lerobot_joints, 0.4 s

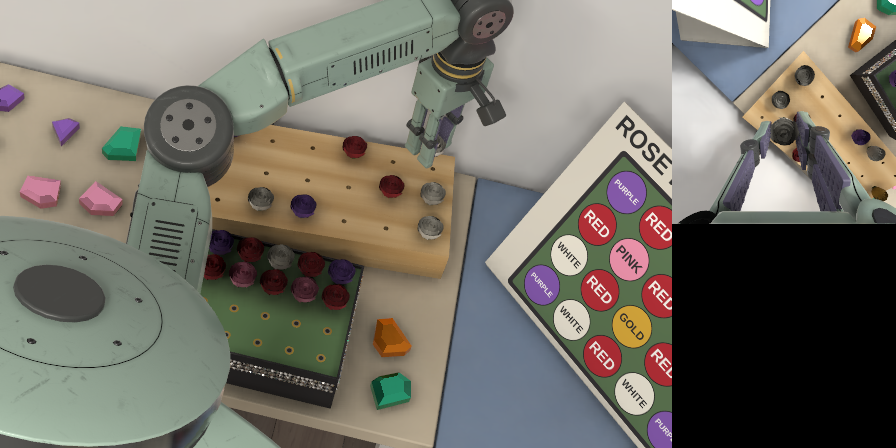R joints -35 112 87 67 71 101 75, 831 -7 167, 2 0 -100, -94 33 -1, 31. Torso joints 534. Base. Camera -137 -300 1261, 56 23 -79, 54 -83 13
{"j1.pos": -35.0, "j2.pos": 112.0, "j3.pos": 86.6, "j4.pos": 66.6, "j5.pos": 71.5, "j6.pos": 100.8, "j7.pos": 75.4, "grip.pos": 26, "t1.pos": 534.0, "forward.pos": 0.0, "left.pos": 0.0, "turn_left.pos": 0.0}

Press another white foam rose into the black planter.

{"j1.pos": -48.9, "j2.pos": 114.6, "j3.pos": 80.5, "j4.pos": 91.7, "j5.pos": 64.8, "j6.pos": 97.6, "j7.pos": 63.7, "grip.pos": 19, "t1.pos": 533.8, "forward.pos": -0.1, "left.pos": 0.1, "turn_left.pos": 0.0}
